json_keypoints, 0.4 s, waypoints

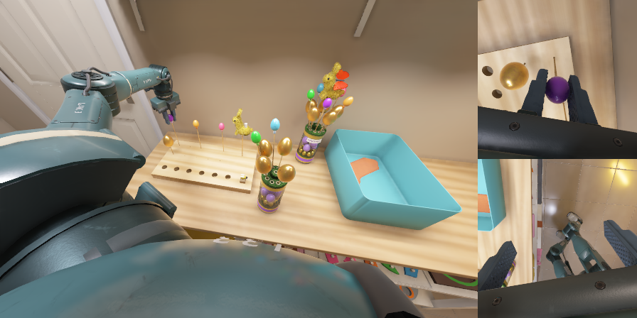R 409 -377 484, -1 0 -100, -70 -72 1, 110. L 425 703 187, -1 15 -99, 100 4 0, 25. Base. Head 37 46. Camera 94 49 600, 56 42 -72, 60 -80 0
{"right": {"points": [410.1, -377.1, 604.4, 454.6, -330.9, 484.0, 363.9, -424.0, 484.8]}, "left": {"points": [425.4, 685.3, 305.8, 447.1, 703.9, 187.1, 402.0, 702.2, 187.2]}, "base": [0.0, 0.0, 0.000], "head": [0.647, 0.801]}

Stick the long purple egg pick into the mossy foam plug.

{"right": {"points": [410.1, -376.9, 604.2, 454.6, -330.7, 483.8, 364.0, -423.8, 484.6]}, "left": {"points": [423.4, 664.9, 359.4, 446.2, 682.2, 240.9, 403.8, 682.3, 240.4]}, "base": [-0.1, -0.1, 0.000]}
